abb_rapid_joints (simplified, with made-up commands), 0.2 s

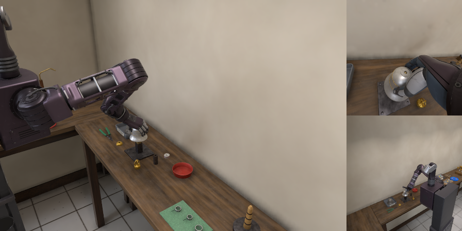R joints 107 17 -137 118 -133 73 -8, 494 -70 129, 27 25 -93, 67 -74 0, 49, tips 13 10 105, 18 72 106, 3 72 105, -11 66 102, -23 68 91. Torso joints 697. Base. Camera -146 -967 768, 62 64 -46, 72 -69 1
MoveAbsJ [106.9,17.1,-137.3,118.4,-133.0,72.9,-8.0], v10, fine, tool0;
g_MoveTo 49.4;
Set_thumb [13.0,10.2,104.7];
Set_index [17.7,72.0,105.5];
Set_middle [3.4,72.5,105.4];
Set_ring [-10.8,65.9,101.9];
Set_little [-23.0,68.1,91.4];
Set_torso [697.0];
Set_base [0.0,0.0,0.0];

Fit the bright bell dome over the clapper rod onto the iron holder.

MoveAbsJ [105.0,16.8,-137.8,117.4,-134.6,73.0,-7.2], v40, fine, tool0;
g_MoveTo 34.6;
Set_thumb [15.1,40.4,97.6];
Set_index [16.7,55.2,103.5];
Set_middle [3.7,60.5,103.4];
Set_ring [-10.5,63.2,101.5];
Set_little [-22.9,67.9,91.4];
